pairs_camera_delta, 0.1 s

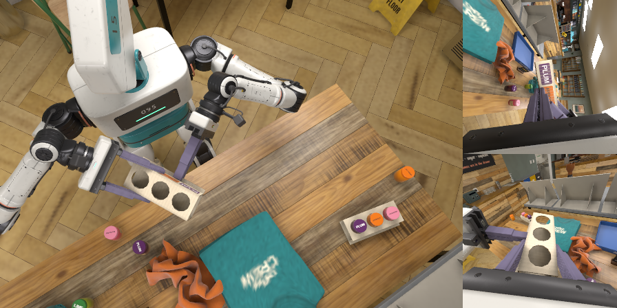R -203 78 898, 81 38 45, -45 89 6, 72. L -135 54 912, -44 90 6, -16 -1 -99, 2. Base. Camera 1220, 0 -31 -95

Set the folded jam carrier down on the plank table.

R: position x=+0 y=+0 z=-2 rotation rx=+0.1 ry=+0.5 rz=-0.3 grip=-10 | L: position x=-1 y=+0 z=+2 rotation rx=+0.5 ry=+0.8 rz=+0.8 grip=+16 | base forward=+0 left=+0 turn_left=+0.0
